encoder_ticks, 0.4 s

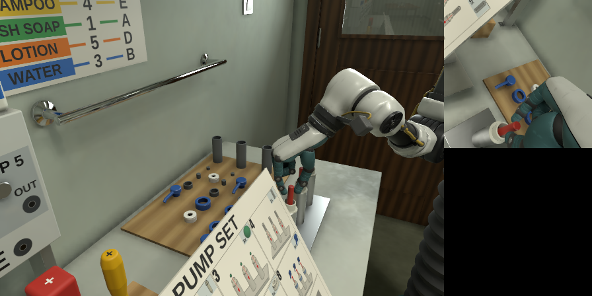R joints 11 4 111 -17 -90 31, 460 -305 158, 0 0 -100, 82 -57 0, 6, tips 14 31 124, 16 59 126, 7 45 62, -11 43 56, -22 42 51. Torso joints 374. Base. Camera 891 59 515, -53 -73 -43, -81 59 -3
2172,2092,3315,1860,1025,2399,6,14,31,124,16,59,126,7,45,62,-11,43,56,-22,42,51,374,0,0,2048

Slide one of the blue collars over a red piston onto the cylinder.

2172,2092,3315,1860,1025,2399,25,15,19,124,15,75,125,6,43,73,-9,39,62,-22,39,55,374,0,0,2048
